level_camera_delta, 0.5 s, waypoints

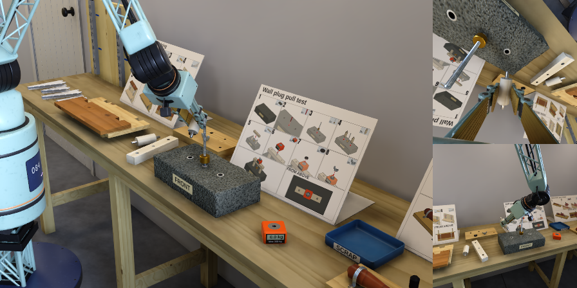R -62 591 1568, 30 70 64, -91 2 41, 32. Base. Camera 766, 0 39 92, 100 -1 0

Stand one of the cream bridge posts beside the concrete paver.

R475500450551535468468 B500500500
